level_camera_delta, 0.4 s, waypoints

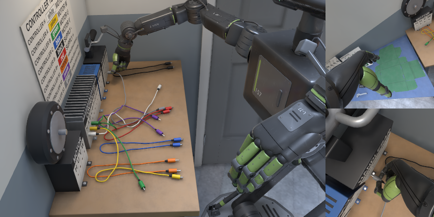R -246 724 1157, -32 76 -56, -14 55 83, 2, tips 19 35 107, 18 58 108, 7 45 62, -10 43 55, -23 43 51. L 167 402 336, 0 100 0, 96 0 26, 96, tips 15 12 123, 21 -106 124, 4 -106 125, -13 -107 122, -28 -104 102. Base. Camera 1634, -1 63 78, 100 2 0

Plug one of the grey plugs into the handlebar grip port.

R498500500500500500498t501509495i502490494m500499501r499500500l501499500 L501500500t500500500m500500500 B500501500
